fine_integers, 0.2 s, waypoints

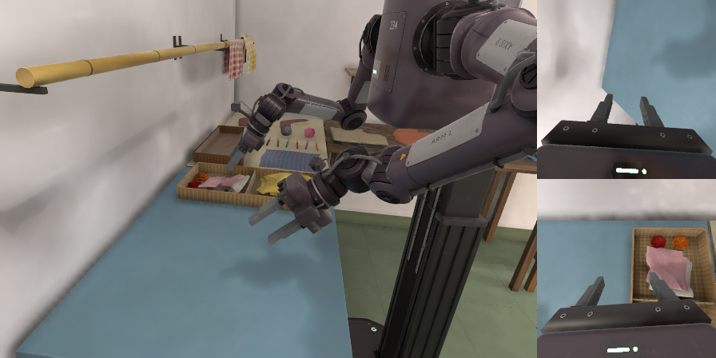R 492 -184 161, 55 0 -83, 0 -100 1, 81. L 384 241 188, 75 -5 -66, -66 -11 -74, 49. Base. Camera 395 817 547, -2 -91 -40, -100 -1 6
49204,-18372,16082,30025,42,9059,8079,38445,24083,18776,-18194,16667,-8737,4884,0,0,0

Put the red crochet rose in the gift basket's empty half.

47192,-15894,16326,30127,542,9248,8479,38465,24063,18790,-18191,16671,-8717,4884,0,4,6
